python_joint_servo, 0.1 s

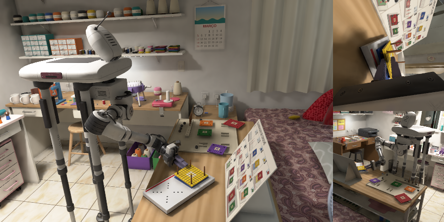R joints 85 105 -124 144 -7 -83 31, 662 -213 51, 83 -49 -26, 23 -13 97, 14. Torso joints 555. Base. Camera 923 -1232 723, -30 89 -34, 95 30 -5
arm.servo_j([1.485, 1.831, -2.166, 2.519, -0.116, -1.443, 0.540])
arm.gripper.move(0.014)
torso.move(0.555)
base.move(0.000, 0.000, 0.000)

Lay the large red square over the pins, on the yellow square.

arm.servo_j([1.516, 1.882, -2.049, 2.520, 0.141, -1.324, 0.474])
